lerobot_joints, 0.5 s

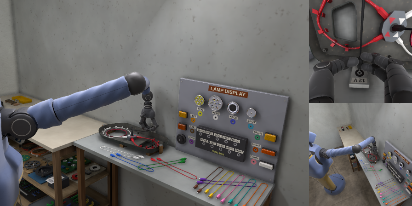R joints -1 111 -15 85 -69 16 46, 549 -941 95, 10 -10 -99, 74 67 0, 5, tips 0 -16 159, 15 9 161, -15 14 161. Torso joints 593. Base. Camera -1272 -596 832, 94 -19 -28, -19 -98 4
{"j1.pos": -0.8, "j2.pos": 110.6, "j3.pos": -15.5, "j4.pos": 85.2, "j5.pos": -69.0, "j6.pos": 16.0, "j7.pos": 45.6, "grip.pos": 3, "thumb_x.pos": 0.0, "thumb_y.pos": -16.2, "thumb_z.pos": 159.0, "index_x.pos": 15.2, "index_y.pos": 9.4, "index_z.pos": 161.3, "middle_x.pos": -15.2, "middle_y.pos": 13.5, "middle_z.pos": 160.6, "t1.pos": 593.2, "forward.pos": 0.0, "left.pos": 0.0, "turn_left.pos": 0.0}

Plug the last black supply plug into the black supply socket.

{"j1.pos": -1.8, "j2.pos": 110.6, "j3.pos": -14.6, "j4.pos": 84.6, "j5.pos": -68.9, "j6.pos": 16.2, "j7.pos": 45.4, "grip.pos": 0, "thumb_x.pos": 0.0, "thumb_y.pos": -12.1, "thumb_z.pos": 156.8, "index_x.pos": 15.2, "index_y.pos": 4.5, "index_z.pos": 158.9, "middle_x.pos": -15.2, "middle_y.pos": 9.5, "middle_z.pos": 158.6, "t1.pos": 593.2, "forward.pos": 0.0, "left.pos": 0.0, "turn_left.pos": 0.0}
